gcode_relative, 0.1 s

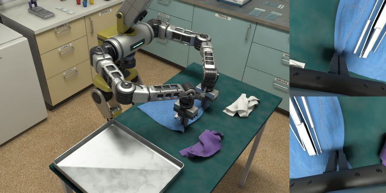R 506 -106 13, 1 0 -100, 100 -2 1, 7. L 513 77 13, -1 0 -100, -100 1 1, 2. Base. Camera 1016 -1039 1003, -50 61 -62, 77 64 1

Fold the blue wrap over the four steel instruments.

T1 G91 G1 X-2.0 Y-0.2 Z4.0 A0.2 B-0.7 C0.2 S5.5
T2 G91 G1 X-2.7 Y-0.1 Z3.5 A-0.1 B-0.8 C-0.2 S3.0
